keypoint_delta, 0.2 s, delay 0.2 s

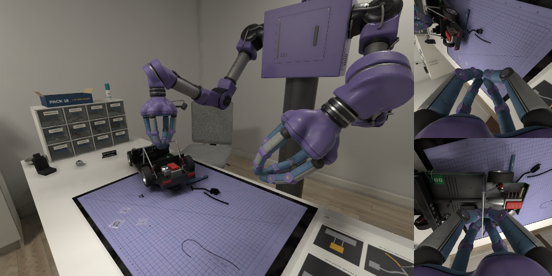R -183 246 701, 3 98 -19, -19 -18 -96, 0, tips 0 -9 180, 7 -1 179, -2 8 179, -10 1 180. L 129 220 414, -62 74 25, 76 47 45, 8, tips 0 14 179, 13 0 179, 0 -14 178, -13 0 179. Camera 390, -1 31 95, 100 3 0

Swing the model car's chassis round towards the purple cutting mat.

R507501495498499499498499499t500525483i466501474m503466474r535499474 L501500500503501502496497498t500500501i500500500m500500500r500500500
